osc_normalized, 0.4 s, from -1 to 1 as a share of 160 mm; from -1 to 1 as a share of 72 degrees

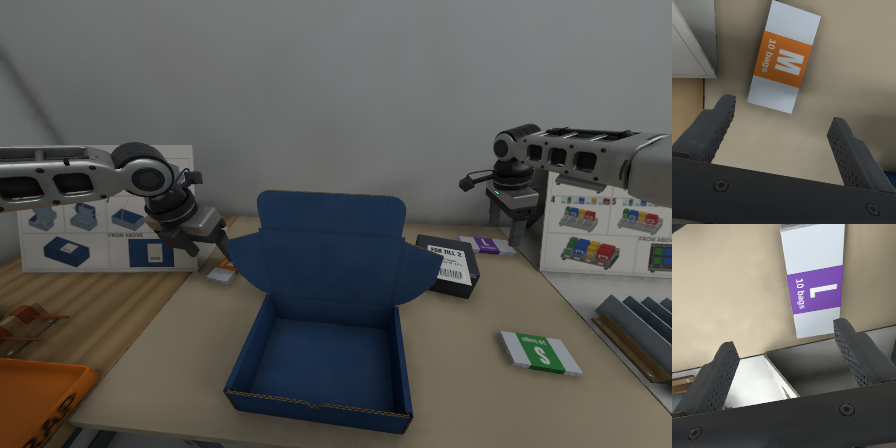R 594 -383 89, -2 -26 -97, 100 -5 0, 82. L 477 282 89, 26 -4 -96, -14 -99 0, 80. Base. Camera 130 4 402, 83 4 -55, 5 -100 0

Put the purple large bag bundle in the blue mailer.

[0.000, 0.000, 0.000, 0.000, 0.000, 0.000, -0.50, 0.000, 0.000, 0.000, 0.000, 0.000, 0.000, -0.46, 0.254, 0.000, 0.000]
